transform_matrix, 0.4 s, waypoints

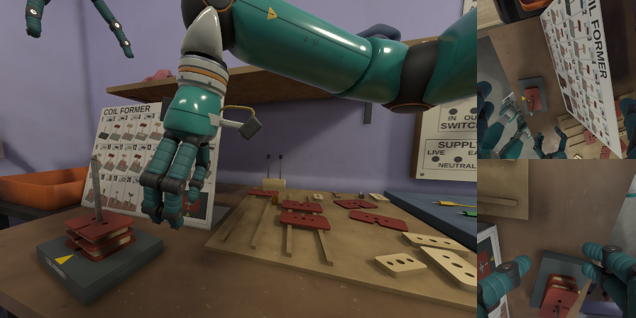R 401 59 102, 7 20 -98, -98 20 -2, 52, tips 0 -35 145, 12 34 146, -12 34 147. L 563 292 400, 14 -5 -99, 75 -64 14, 126, tips 0 75 145, 12 -74 147, -12 -74 147. Base. Head -3 6. Camera 184 -5 183, 99 -6 -10, -6 -100 0
right matrix: -0.189 -0.980 0.065 0.401 -0.959 0.199 0.203 0.059 -0.212 -0.024 -0.977 0.102; gripper: 0.052; thumb: 0.000 -0.035 0.145; index: 0.012 0.034 0.146; middle: -0.012 0.034 0.147
left matrix: 0.641 0.754 0.142 0.563 0.766 -0.641 -0.052 0.292 0.052 0.142 -0.988 0.400; gripper: 0.126; thumb: 0.000 0.075 0.145; index: 0.012 -0.074 0.147; middle: -0.012 -0.074 0.147
base: 0.000 0.000 0.000
head: -0.060 0.098

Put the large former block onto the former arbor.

right matrix: 0.194 -0.980 0.040 0.396 -0.972 -0.186 0.146 -0.044 -0.136 -0.067 -0.988 0.094; gripper: 0.044; thumb: 0.000 -0.031 0.145; index: 0.012 0.031 0.146; middle: -0.012 0.031 0.146
left matrix: 0.641 0.754 0.142 0.563 0.766 -0.641 -0.051 0.292 0.052 0.141 -0.989 0.400
head: -0.061 0.100
